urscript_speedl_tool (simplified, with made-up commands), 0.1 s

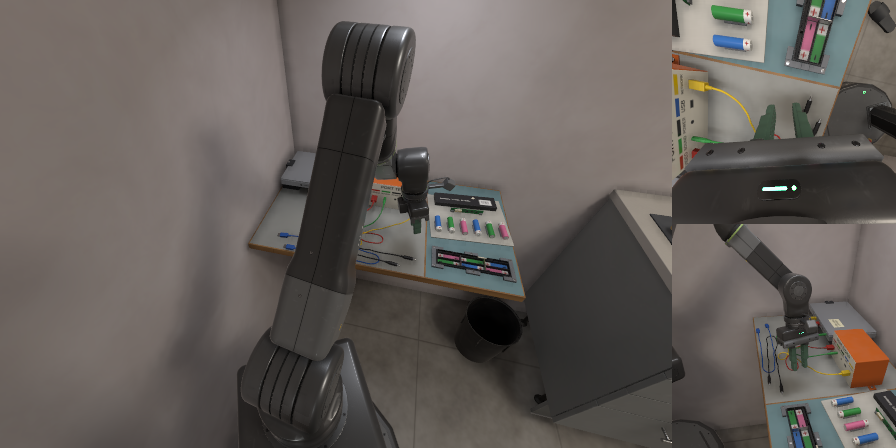R 236 620 595, 21 98 1, 6 0 -100, 24. Camera 1516, 0 72 70, 100 0 0

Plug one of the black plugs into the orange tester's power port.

speedl(in_tool([-0.022, 0.114, 0.030, -0.17, 0.04, 0.93]), a=5)
rq_move(200)
